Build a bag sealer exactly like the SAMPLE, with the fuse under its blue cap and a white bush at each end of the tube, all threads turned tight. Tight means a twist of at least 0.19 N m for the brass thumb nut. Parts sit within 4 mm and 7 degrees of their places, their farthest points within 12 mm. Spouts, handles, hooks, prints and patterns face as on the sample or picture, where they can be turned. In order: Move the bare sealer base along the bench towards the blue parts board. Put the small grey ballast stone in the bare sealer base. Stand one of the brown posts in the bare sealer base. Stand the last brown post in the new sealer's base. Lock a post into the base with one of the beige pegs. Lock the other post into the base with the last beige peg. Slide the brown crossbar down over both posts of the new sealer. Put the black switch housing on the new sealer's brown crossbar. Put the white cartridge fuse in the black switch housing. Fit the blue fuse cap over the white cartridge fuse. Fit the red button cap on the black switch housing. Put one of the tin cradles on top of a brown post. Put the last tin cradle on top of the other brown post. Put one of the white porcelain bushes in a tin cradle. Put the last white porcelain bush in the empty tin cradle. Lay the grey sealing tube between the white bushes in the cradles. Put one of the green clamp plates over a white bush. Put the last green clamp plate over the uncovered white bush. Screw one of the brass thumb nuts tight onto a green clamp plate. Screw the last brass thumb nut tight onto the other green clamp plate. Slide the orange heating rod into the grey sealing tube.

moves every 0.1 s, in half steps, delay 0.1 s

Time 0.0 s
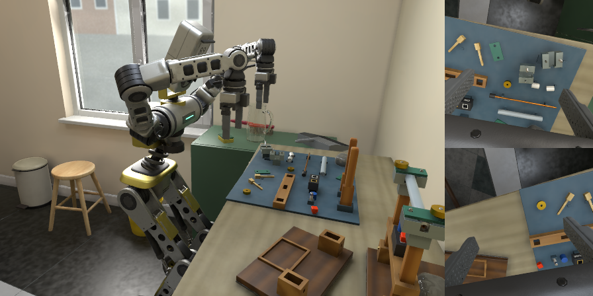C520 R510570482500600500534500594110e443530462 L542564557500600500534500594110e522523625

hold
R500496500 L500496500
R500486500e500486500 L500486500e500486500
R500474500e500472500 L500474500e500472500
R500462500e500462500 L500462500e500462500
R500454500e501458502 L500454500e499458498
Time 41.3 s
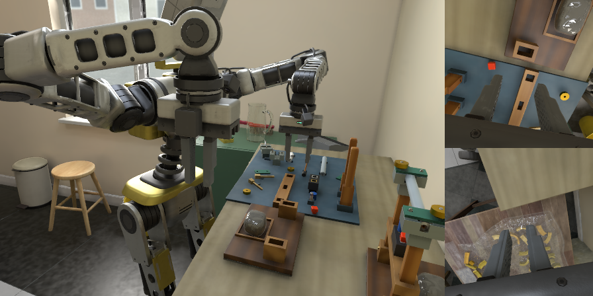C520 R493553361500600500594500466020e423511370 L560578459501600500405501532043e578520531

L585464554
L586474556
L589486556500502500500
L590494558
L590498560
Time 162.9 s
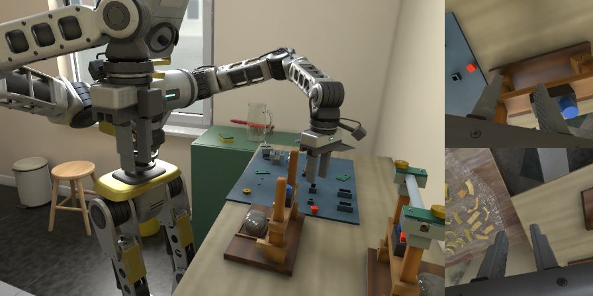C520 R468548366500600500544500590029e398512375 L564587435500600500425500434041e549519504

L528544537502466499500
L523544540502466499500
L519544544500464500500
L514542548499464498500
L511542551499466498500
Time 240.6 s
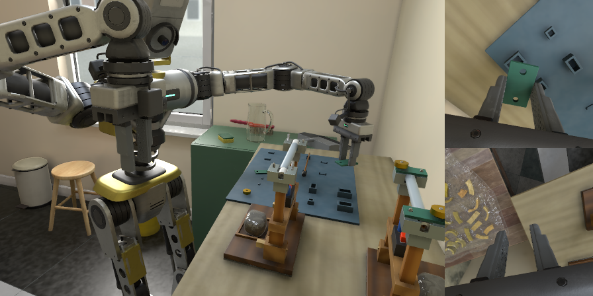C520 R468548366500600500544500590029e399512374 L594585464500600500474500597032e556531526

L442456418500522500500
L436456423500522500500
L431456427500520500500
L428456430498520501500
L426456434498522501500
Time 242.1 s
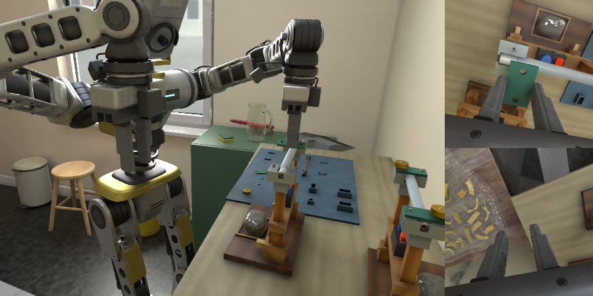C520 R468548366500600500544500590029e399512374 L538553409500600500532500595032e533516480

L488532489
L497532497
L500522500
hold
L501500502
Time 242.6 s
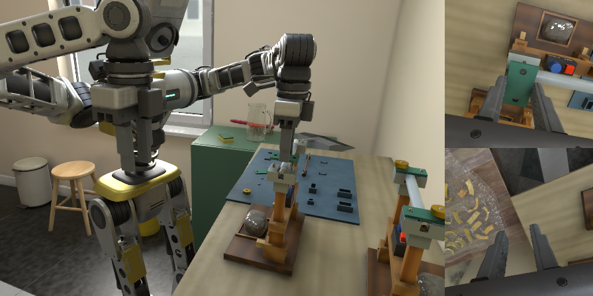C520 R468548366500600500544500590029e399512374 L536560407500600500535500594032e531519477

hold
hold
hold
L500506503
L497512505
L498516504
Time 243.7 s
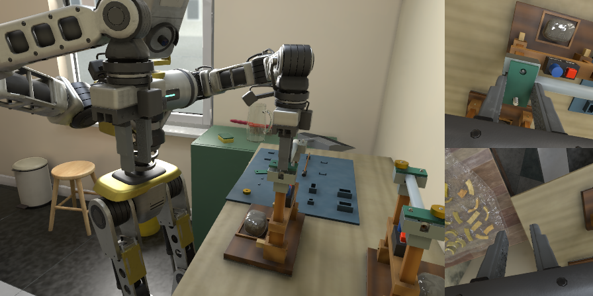C520 R468548366500600500544500590029e399512374 L536565408500600501535500594032e534521479

L500506500
hold
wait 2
L500500500500500500515
hold
hold
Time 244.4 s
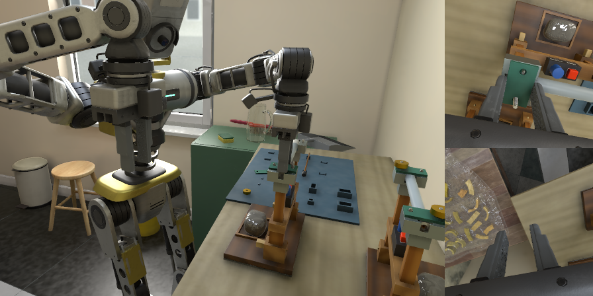C520 R468548366500600500544500590029e399512374 L536566408500600500535500594046e534522479

hold
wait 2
L500482500
L500464500
L500450500
L501446504
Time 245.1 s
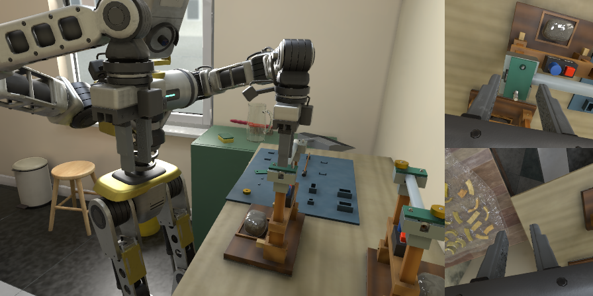C520 R468548366500600500544500590029e399512374 L536559408500600500534500594047e532519478

L506456523e505470519
L516472547500498500500
L526488572
L532498588500498500500
L534504597500496500500
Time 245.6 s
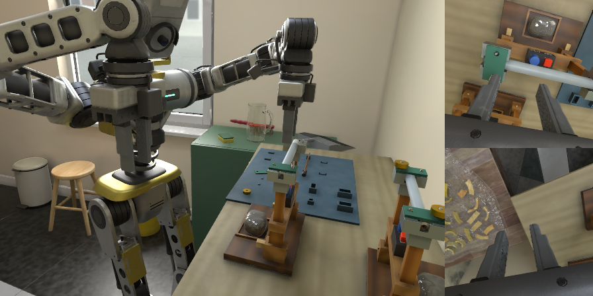C520 R468548366500600500544500590029e398512374 L541552423500600500533500594047e542514493

L534508600
L534510600501498502500
L534510600501498502508
L534510600500496500500
L534508600e516512596
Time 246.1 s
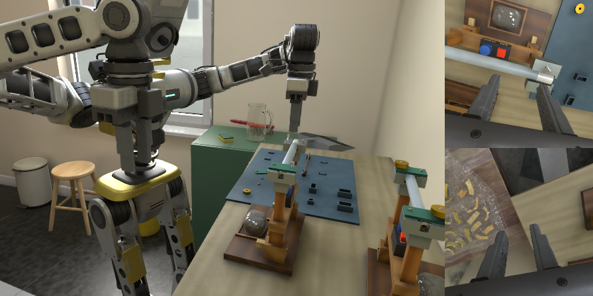C520 R468548366500600500544500590029e398512374 L549555447500600499531500595055e551516515

L534508600503498500500e507510596
L534510600503498500500
L534516597501496502500
L534526594
L528548581500498500500
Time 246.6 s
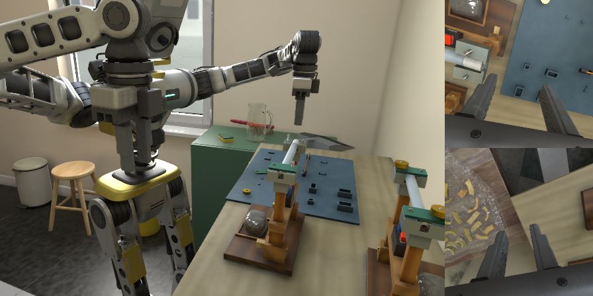C520 R468548366500600500544500590029e398512374 L560559477500600500528500596055e553523547

L521570566
L515588540
L507600518
L502604506e497528515
L501604502e500522506
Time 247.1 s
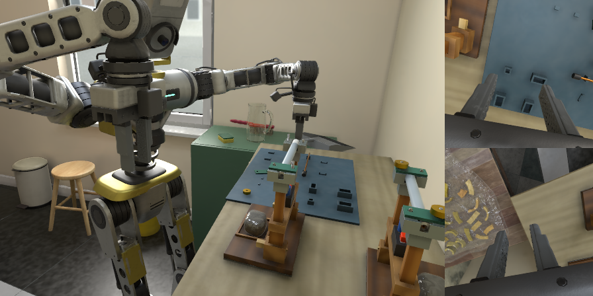C520 R468548366500600500544500590029e398512374 L563584487500600500528500596055e551534558

L500604500
L500602500
L500594500
L500580500
L498560501
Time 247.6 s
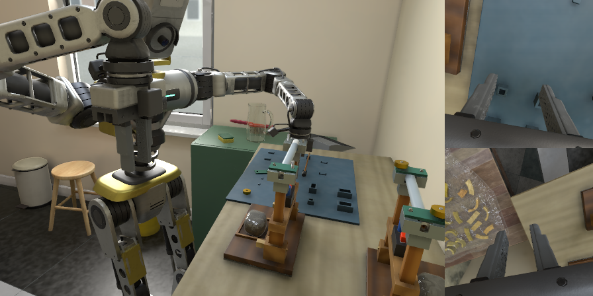C520 R468548366500600500544500590029e399512374 L563608487500600500528500596055e551540558

L500540500
L500520500
hold
hold
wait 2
B499500504
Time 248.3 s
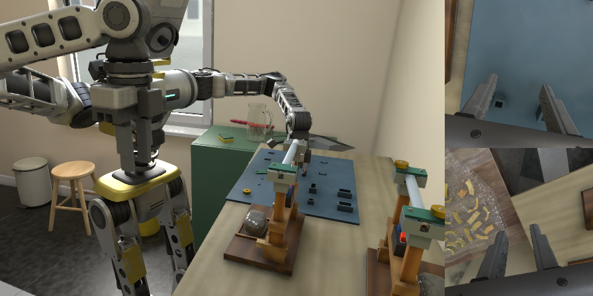C520 R468548366500600500544500590029e399512374 L563616488500600500528500596055e552543557

B495500516
B490500533
R501498504 L501500504500498500500 B486499548
R503498503 B482499559
B480499564
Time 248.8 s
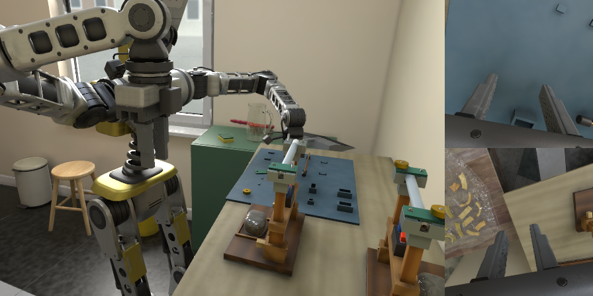C520 R476548372500600500536500593029e407512374 L560616501500600500518500598055e542543569

L498500501 B481499564
B482499560
B485499551
B489499538
L500500497 B494500521
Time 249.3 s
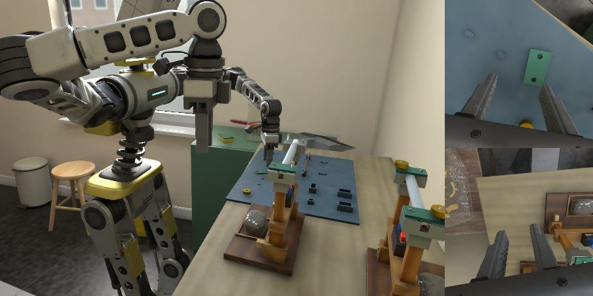C520 R495548389500600500513500599029e427512375 L546616535500600500495500600055e513543597

R500502497 L502500496
R499502498
R499500498
hold
hold
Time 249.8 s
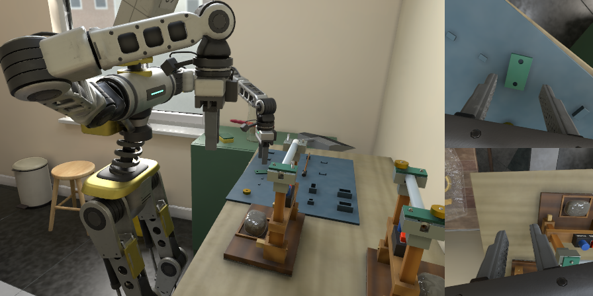C520 R497548392500600500510500600029e429512375 L543616539500600500491500600055e508543600

hold
hold
L502502499
L503506497
hold
hold
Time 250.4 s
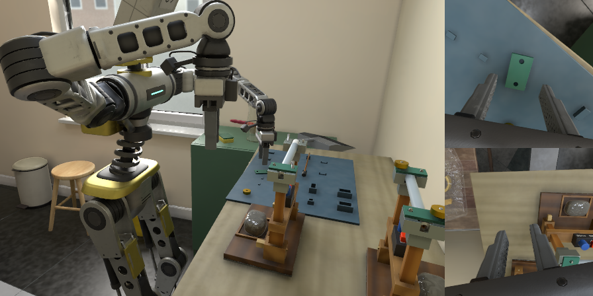C520 R497548392500600500510500600029e429512375 L544617539500600500491500600055e509544599

hold
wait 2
L501518502
L501536502502502499500
L500544500
L500542500
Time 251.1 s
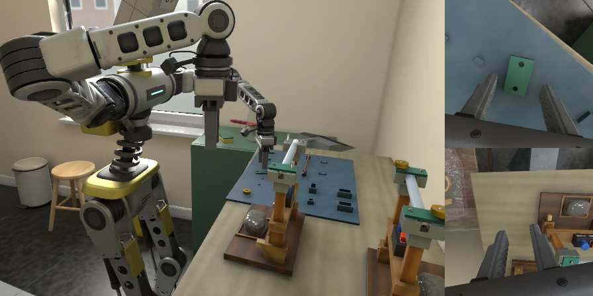C520 R497548392500600500509500600029e429512375 L544623539500600501492500600055e509546598

L500534500
L500520500
L500508500
hold
hold
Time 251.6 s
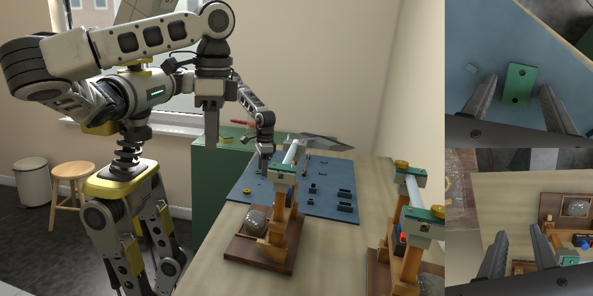C520 R497548392500600500509500600029e429512375 L544628539500600501492500600055e510548597

L500500500500500500460
L500500500500500500460
L500500500500500500463
hold
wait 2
L500482500
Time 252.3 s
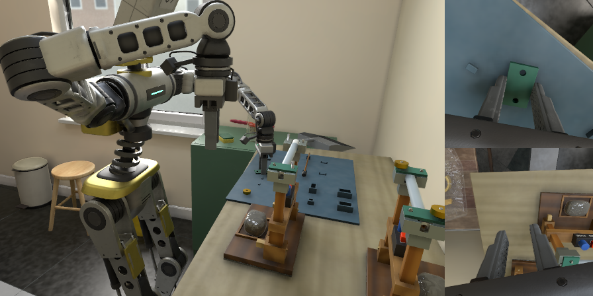C520 R497548392500600500509500600029e429512375 L544628539500600500492500600032e510548597

L500464500
L502454499
L500454497
L503454485500502500500
L503456469500506500500
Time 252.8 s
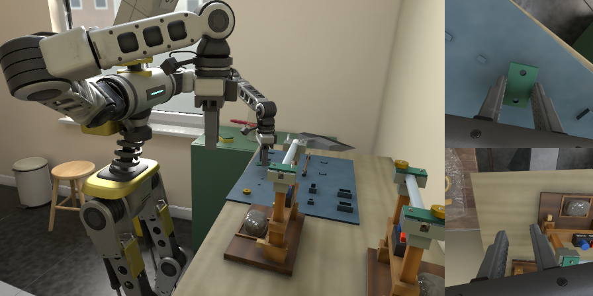C520 R497548392500600500509500600029e429512375 L544616538501600500492500600032e509544598

L506448448500508500500
L507440431500510500500e537476454
L508438423500510500500e539472441
L510436419500512500500e538474437
L509436417498512501500e534472432
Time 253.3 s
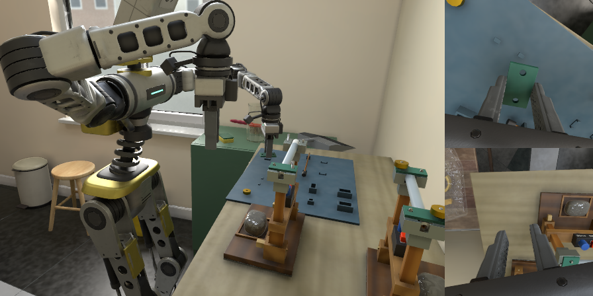C520 R497548392500600500509500600029e429512375 L546602521501600501501499600032e517539589

L509436417498512501500e530472430
L509436417500512500500
L509434417499512498500
L509436417499512498500
L510436419500512500500
